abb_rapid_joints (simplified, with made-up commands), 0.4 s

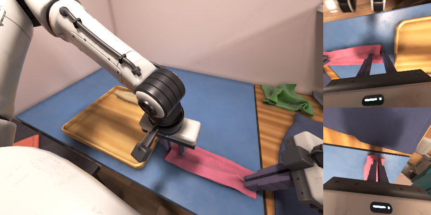R joints 101 47 -98 121 104 -68 -26, 370 -85 21, -4 34 -94, -99 -12 -1, 6. L joints 127 36 -120 137 89 -64 104, 354 128 22, 26 -3 -96, -12 99 -7, 39. Torso joints 201. Base. Head 32 42. Camera 141 44 397, 63 39 -67, 53 -85 0
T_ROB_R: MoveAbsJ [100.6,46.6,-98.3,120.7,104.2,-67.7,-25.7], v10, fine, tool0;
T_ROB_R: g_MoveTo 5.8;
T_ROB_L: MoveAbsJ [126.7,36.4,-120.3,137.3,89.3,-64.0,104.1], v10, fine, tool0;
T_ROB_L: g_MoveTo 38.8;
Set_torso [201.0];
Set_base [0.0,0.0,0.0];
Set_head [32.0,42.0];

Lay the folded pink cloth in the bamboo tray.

T_ROB_R: MoveAbsJ [100.6,46.5,-98.3,120.6,104.2,-67.7,-25.7], v10, fine, tool0;
T_ROB_R: g_MoveTo 5.4;
T_ROB_L: MoveAbsJ [126.6,34.9,-121.6,137.1,88.2,-63.3,105.2], v20, fine, tool0;
Set_head [32.1,42.0];
